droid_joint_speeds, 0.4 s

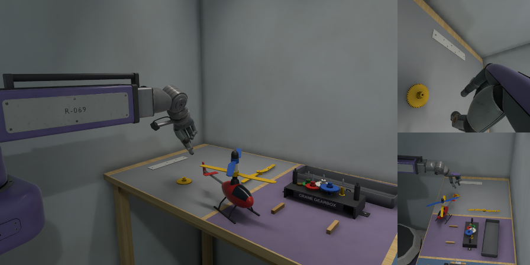R joints 9 89 34 25 -53 -73, 679 -45 124, 28 -27 -92, 67 74 -1, 15, tips 15 24 122, 15 71 123, 6 36 87, -8 32 78, -18 32 70. Torso joints 608. Base. Camera -100 -628 399, 80 56 -22, 57 -82 -3

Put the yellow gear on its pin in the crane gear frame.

[-0.04, -0.34, -0.002, 0.21, 0.26, -0.32, 0.84, 0.000, 0.000, 0.000, 0.000, 0.000, 0.000, 0.000, 0.000, 0.000, 0.000, 0.000, 0.000, 0.000, 0.000, 0.000, 0.000, 0.000, 0.000, 0.000]
